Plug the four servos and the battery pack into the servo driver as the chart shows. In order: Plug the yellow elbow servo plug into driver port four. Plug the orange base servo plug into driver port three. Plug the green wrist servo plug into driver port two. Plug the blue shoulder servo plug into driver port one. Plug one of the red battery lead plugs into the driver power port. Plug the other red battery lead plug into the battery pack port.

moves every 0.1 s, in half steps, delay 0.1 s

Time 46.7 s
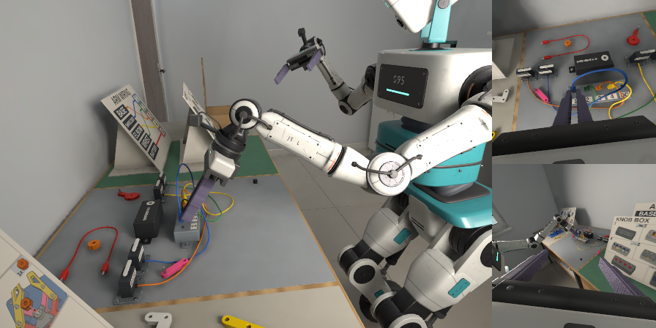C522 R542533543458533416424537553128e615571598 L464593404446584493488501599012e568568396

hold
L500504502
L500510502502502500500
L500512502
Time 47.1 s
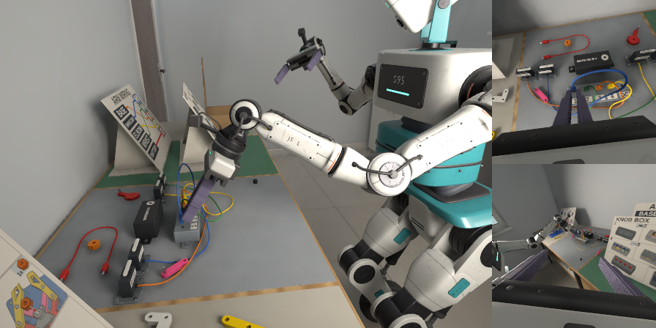C522 R542533543458533416424537553128e615571598 L464595404446584494489500599012e569569396

L500508498
L500506500
L500508500
hold
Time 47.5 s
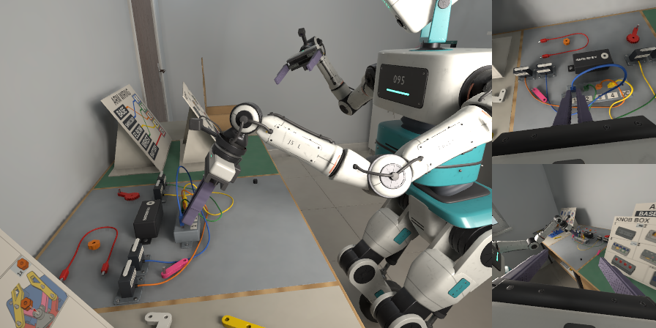C522 R542533543458533416424536553128e615571598 L464596404446584494489500599012e569569396

hold
L500502498
L500500498
L500502498
L500504498
L500506498
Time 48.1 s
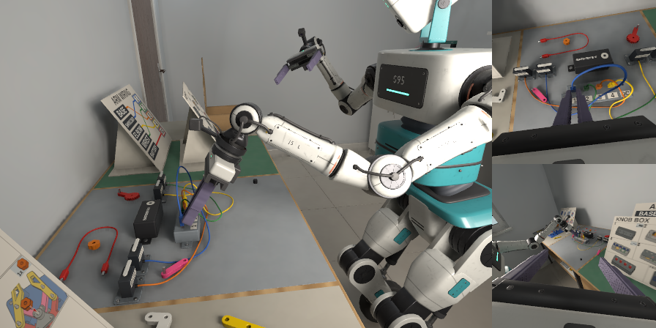C522 R542533543458533416424537553128e615571598 L464596404446584494489500599012e569569396

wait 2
L500510498
L500514498
L500520498
L500524498
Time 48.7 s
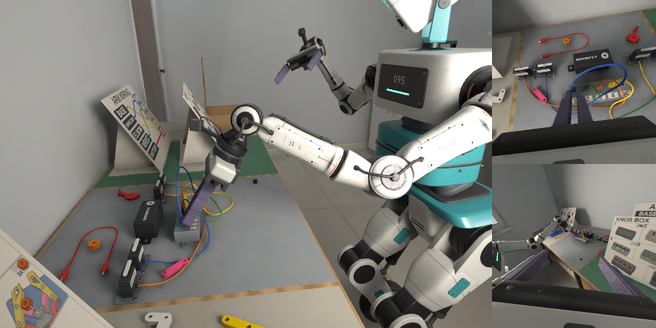C522 R542533543458533416423536553128e615571598 L465596404445583494489500599012e570570396

L498528498
L500530498
hold
L500520500
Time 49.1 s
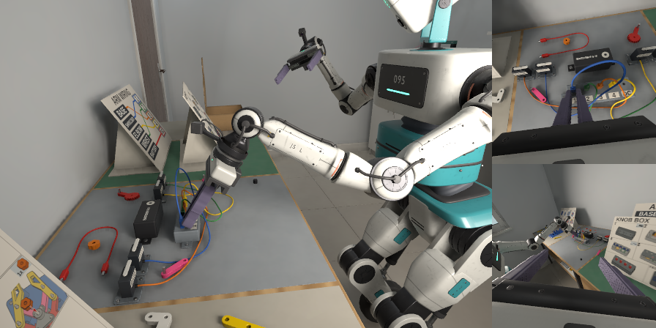C522 R542533543457533416423536553128e615571598 L464597404444583494489500599012e570571396

L500514500
L500506500
L500500500
L500496500
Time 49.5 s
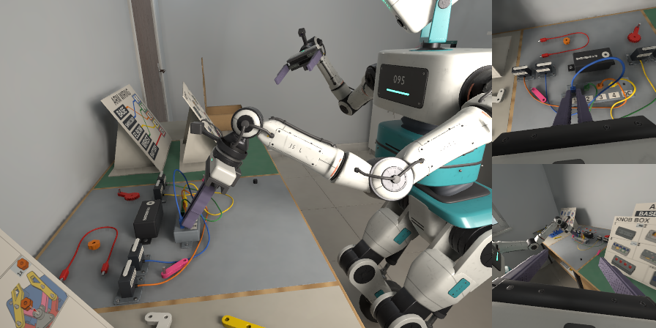C522 R542533543458533416424537553128e615572598 L464597404445583494489500599012e570570396

hold
hold
L500496500500500500510
hold
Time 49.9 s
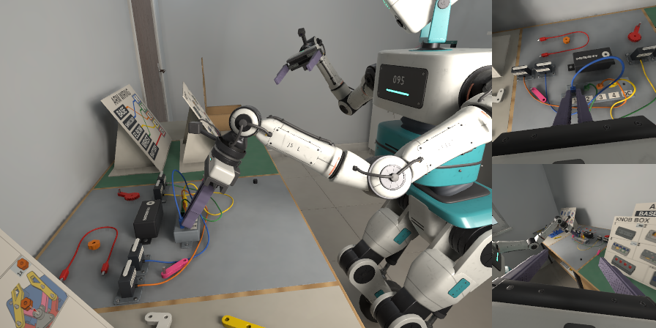C522 R542533543458533416424537553128e615571598 L464597404446584494489500599012e569569396

hold
hold
hold
hold
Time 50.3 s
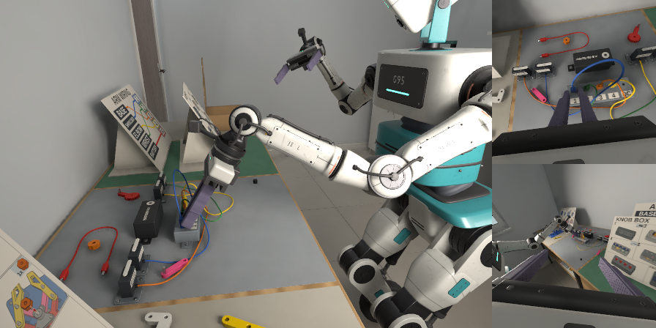C522 R542533543458533416424536553128e615571598 L464596404446584494489500599022e569569396

hold
hold
L502500500
L510488500
L518474500
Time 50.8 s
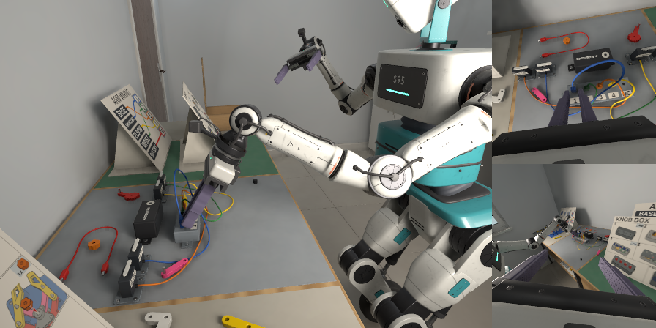C522 R542533543458533416424537553128e615571598 L465595404446584494489500599022e569570396

L525460493498498500500
L529454480498494500500
L516464448498486502500
L498484419499478504497
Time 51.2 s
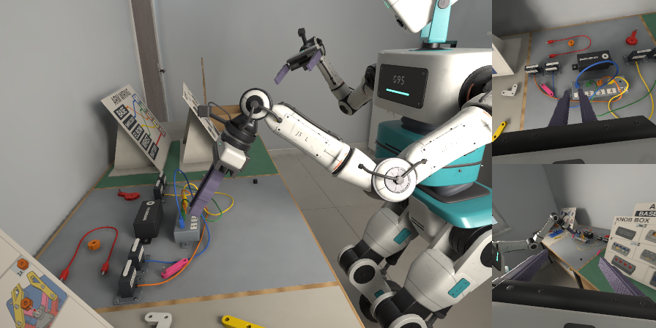C522 R542533543458533416424537553128e615571598 L470587398445583490484501599022e570570392

L486506405499476506500
L476522409499480506500
L473528424499488504500
L473530444498494502500
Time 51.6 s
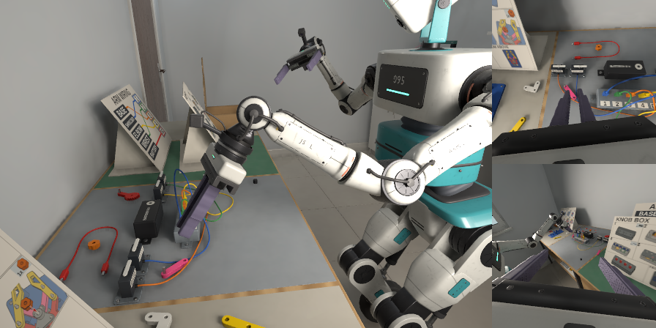C522 R542533543458533416424537553128e615571598 L466590378445581482470500595019e571568387

L477528464498496502500
L482522481
L488512492
hold
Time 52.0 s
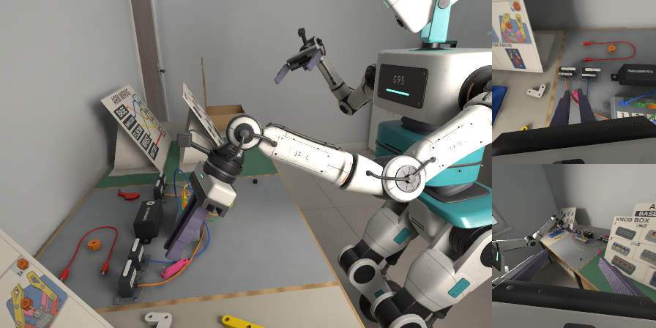C522 R542533543458533416424537553128e615571598 L462595373444581481468500595019e570566387

hold
hold
L494512499500500500495
L489522496
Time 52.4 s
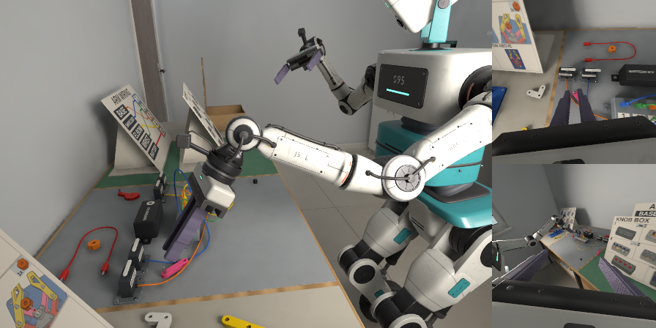C522 R542533543458533416424537553128e615571598 L461596373444581481468500595019e570566387

L487526496
L485526497
L487522496
L491516498
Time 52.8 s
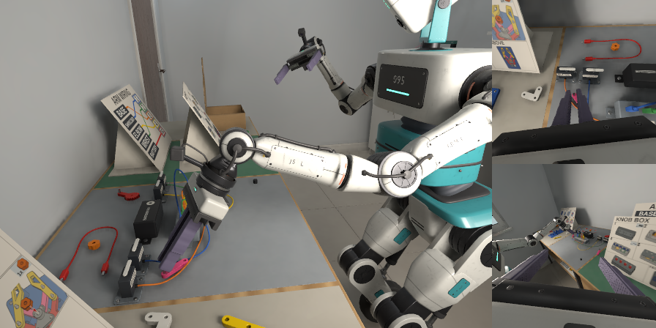C522 R542533543458533416424537553128e615571598 L458602372444581481468500595014e569564389

L496508499
L498502500500502500500
hold
L500498500500500500486
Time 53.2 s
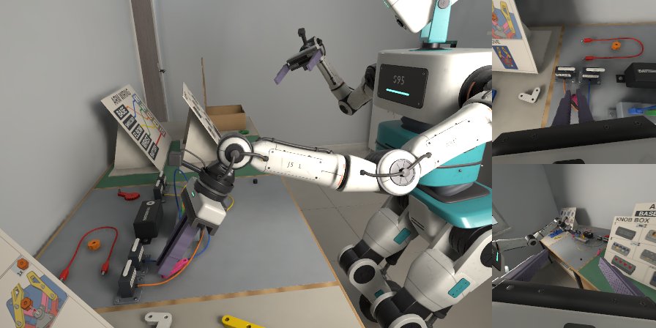C522 R542533543458533416424537553128e615571598 L457603372444581481469500595014e568564389

hold
L500500500
hold
hold
hold
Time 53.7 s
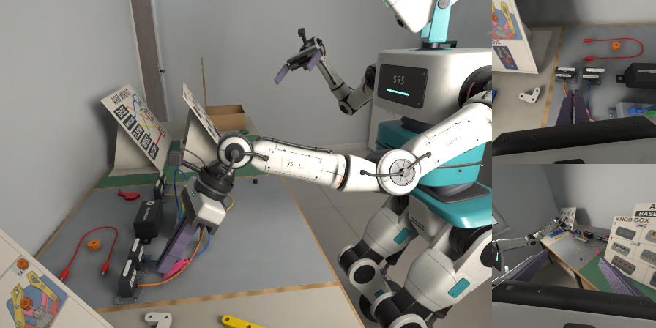C522 R542533543458533416424537553128e615571598 L457603372444581481469500595005e568564389

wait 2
L498500500500506500500
L496498501502514500500
L493498503502524500500
L489498508500530502500
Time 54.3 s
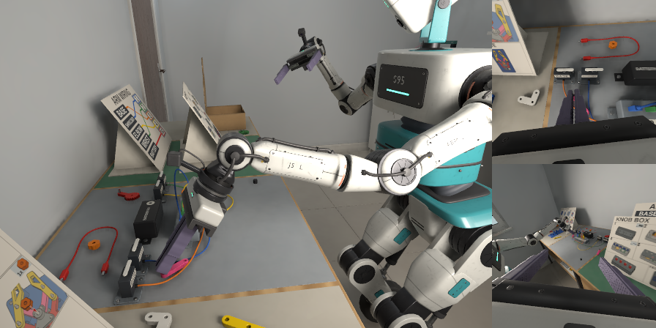C522 R542533543458533416424537553128e615571598 L456602372443581488479500598005e568563388

L490500510500534502500
L492500510500536500500
L492500510500534500500
L494500511500530500500
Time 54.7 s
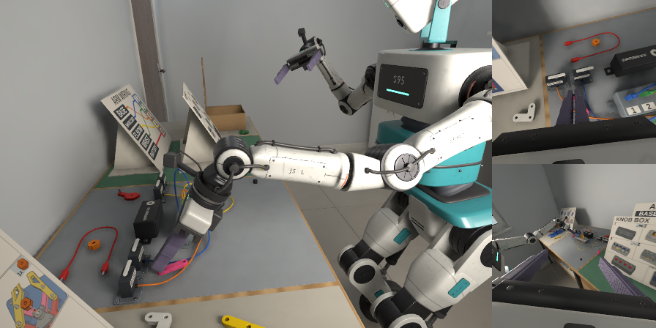C522 R542533543458533416424537553128e615571598 L454603374441581503505500600005e567558386

L496500509500524500500
L497500507500516500510
hold
L500500500500502500500
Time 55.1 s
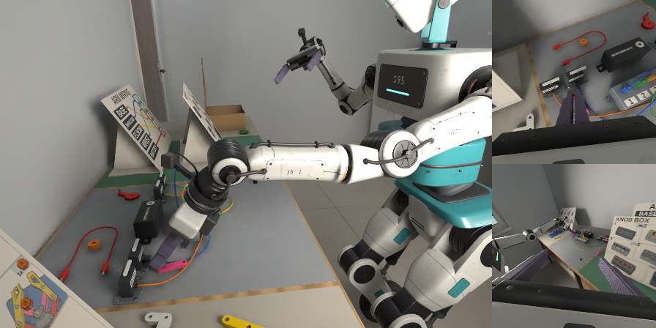C522 R542533543458533416424537553128e615571598 L454603376442581511518500598010e566553386

hold
hold
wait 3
L500502498
hold
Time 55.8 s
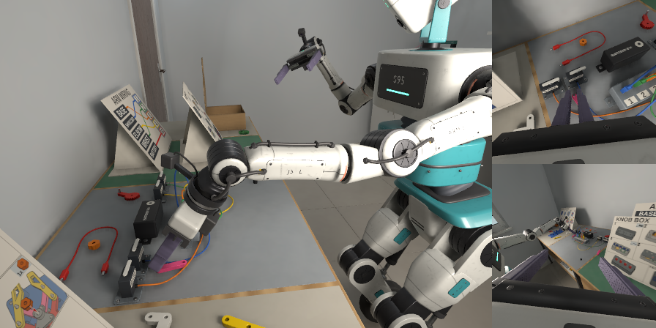C522 R542533543458533416424537553128e615571598 L454603376442581511518500598015e566553386

hold
hold
L510486498
L520472496
L531460492
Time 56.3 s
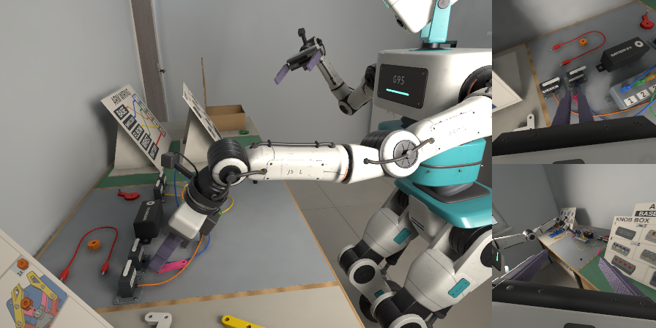C522 R542533543458533416424537553128e615571598 L455601375442581511518500598015e567557384

L538450488
L544446475496502499500
L548450454491504496500
L547466430486504492500
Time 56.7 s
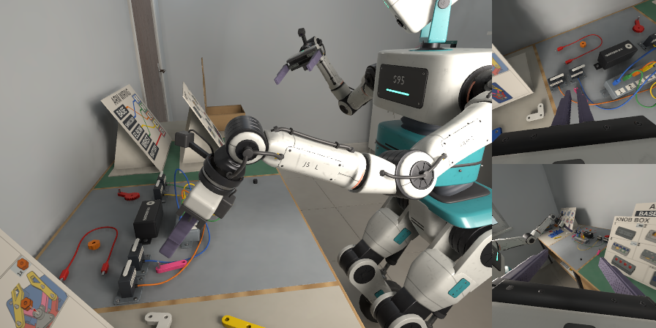C522 R542533543458533416424537553128e615571598 L464590371442581509519503598015e572562377

L544482410480506490500
L542490402477508488500
L544492402479506488503
L546492403481506485500
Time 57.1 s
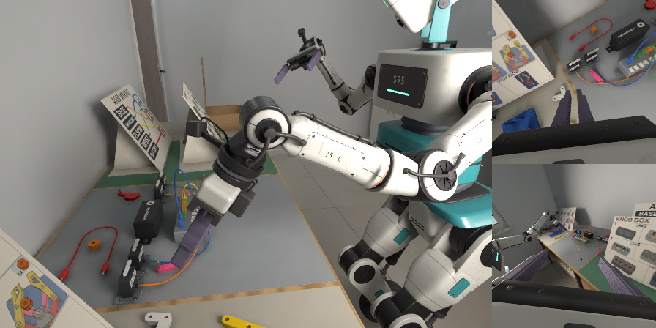C522 R542533543458533416424537553128e615571598 L474585351449586499524516596015e575557369

L549490405481506485506
L553490408481504485500
L558492409481504485506
L558490411480504483500
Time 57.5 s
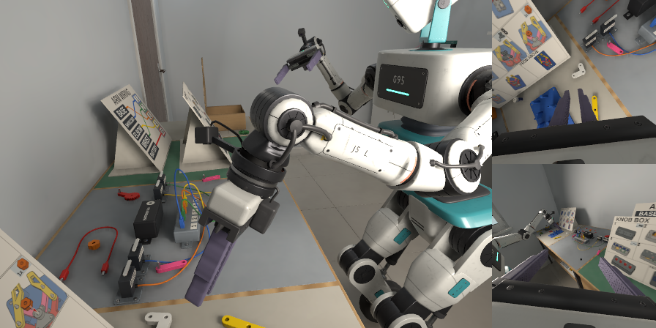C522 R542533543458533416424537553128e615571598 L484584333458590489530525592021e578552364

L560488413482502483505
L565488416484502483500
L570488419486502482503
L573486423488502480500
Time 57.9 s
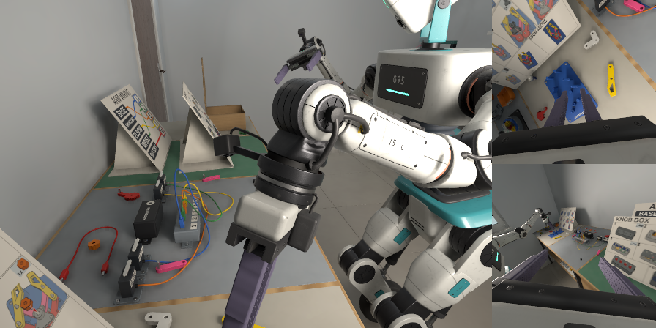C522 R542533543458533416424537553128e615571598 L500581311470593477537533587035e583546356

L575484426488502480500
L578484430488502482500
L583484433490500480500
L586482438492498479500
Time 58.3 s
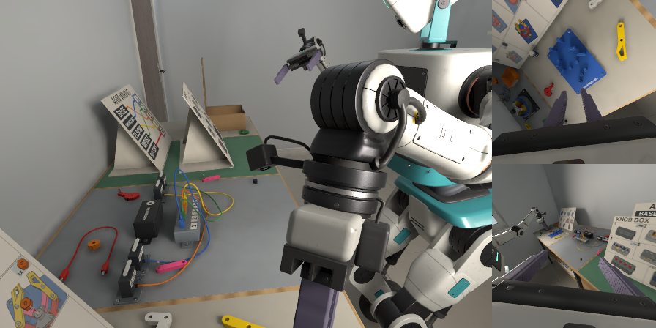C522 R542533543458533416424537553128e615571598 L517578294484594469543535583035e588542351

L587480442494498479500
L588478448494500481500
L585480455497500482500
L576482463499498482500
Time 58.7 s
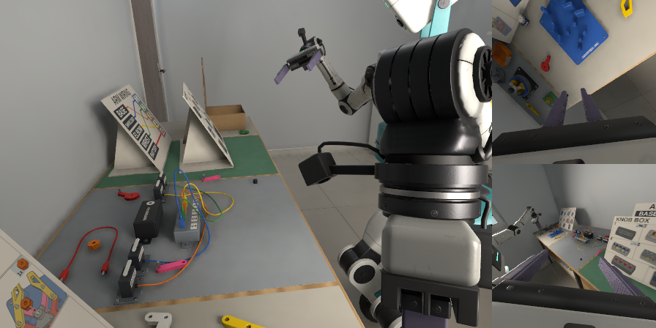C522 R542533543458533416424537553128e615571598 L537573282498594465548532582035e594539346

L564484473499496486500
L550488482498498490500
L536492487498500492500
L519496492
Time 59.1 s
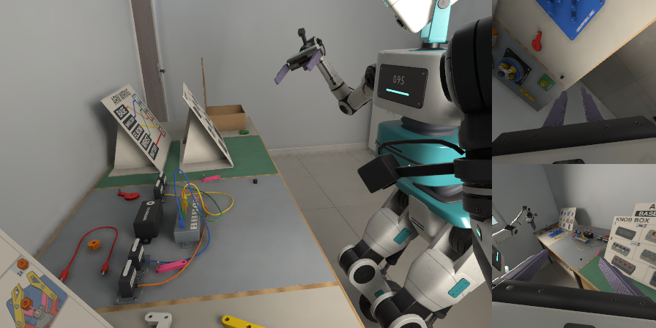C522 R542533543458533416424537553128e615571598 L550570276507593464549528582035e598538343

hold
hold
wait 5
B500500498
B502500492
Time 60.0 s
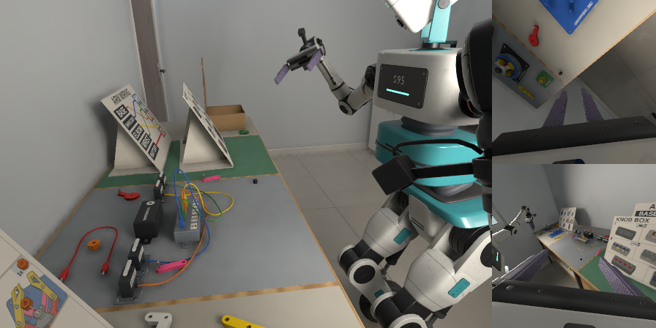C522 R542533543457533416424537553128e615571598 L551570276508593464550527582035e598538343

B504500483
L498500502 B506500473
L496500503 B507500464
R500500502 B509500456
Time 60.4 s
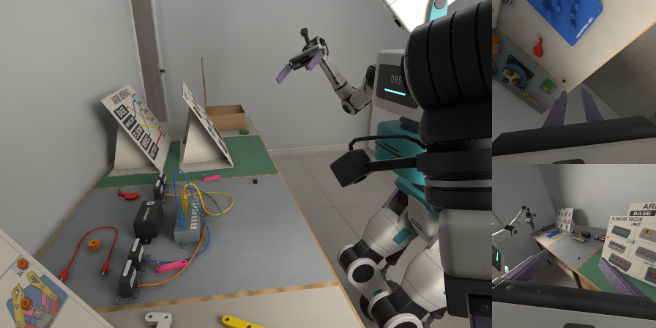C522 R545533549452533419427536558128e623571599 L537570282506593464555527579035e586538347

B511499449
L498500500 B512499442
B513499436
R502500502 L498498502 B514499431
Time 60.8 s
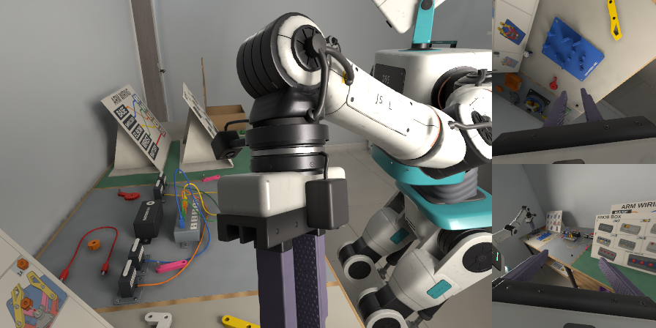C522 R554533563439533428438537569128e640572600 L501570302500593463567527569035e559538358

B515499427
B516499424
B516499423
B516499422
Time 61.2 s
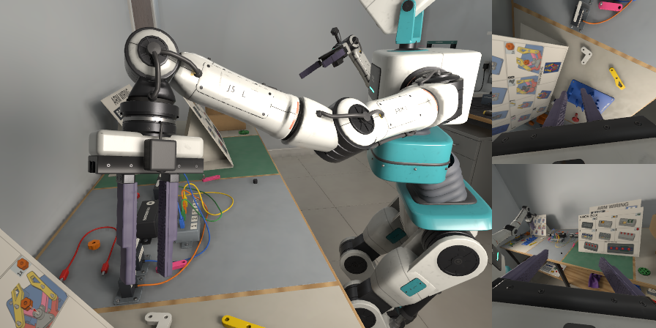C522 R571533580424533444455537582128e663572596 L458570338492593464581527552035e527538380

L500500500500500500500 B516499421
B516499422
B516499425
B515499429
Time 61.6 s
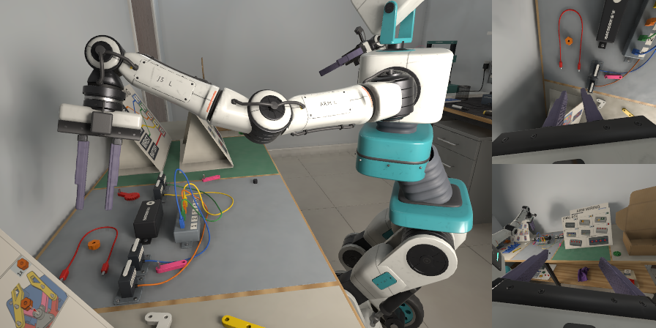C522 R592533594413533464477537590128e685572586 L424570386484593467591527530035e501537410

B514499433
B513499438
B511499445
L500500498 B510500452
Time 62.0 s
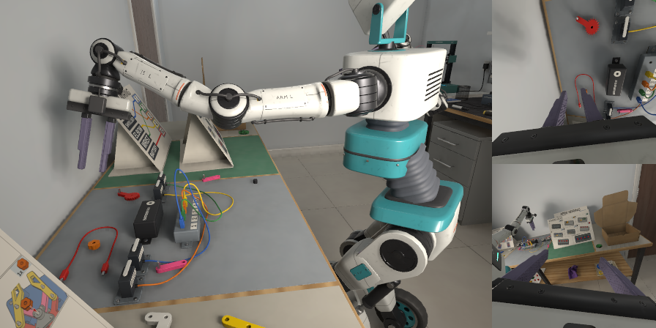C522 R611533601407533482495537593128e700572575 L405570431477593471596527511035e486537438

R498500498 B508500459
L500500498 B507500468
B505500477
L500500498 B503500485
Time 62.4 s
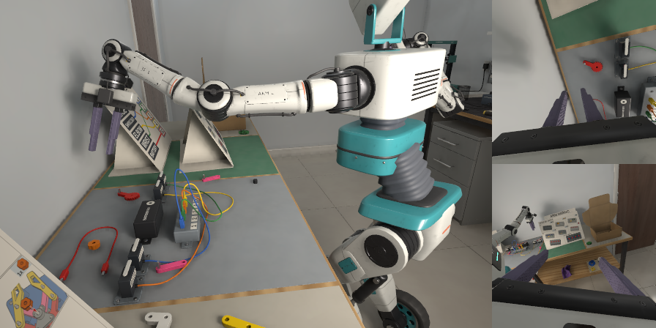C522 R623533603406533493506537593128e708572568 L398569458474593474596527500035e480537453

L499500496
hold
R498500500
R498500500 L500502500
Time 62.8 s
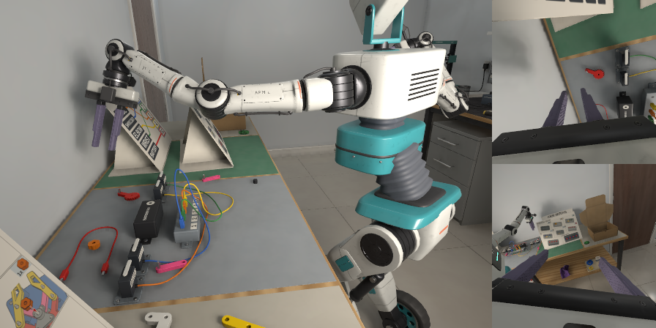C522 R625533603406533495508536593128e708571567 L397569461473593475596527498035e480537454

hold
hold
hold
L500510488498500498500
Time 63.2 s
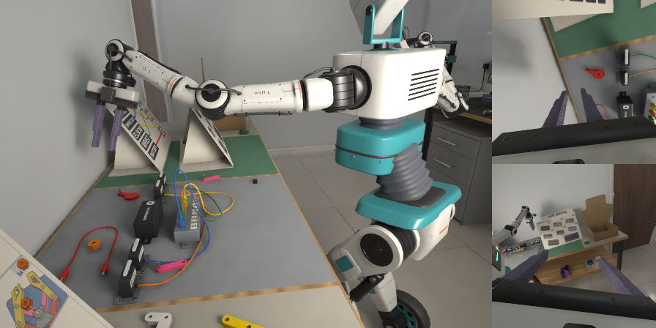C522 R624533603406533495508537593128e708571567 L397570461473593475596527498035e480538454

L499522476495500497500
L497534462491500498500
L496540450489500498500
L500548437487500494500
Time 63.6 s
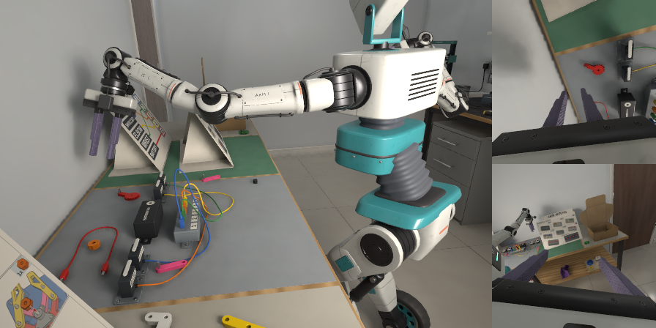C522 R624533603406533495508537593128e708571567 L397576453475592469597525497035e480541450

L502552424484500493500
L504552416482500493500
L507548409482500493500
L508542407482500493500
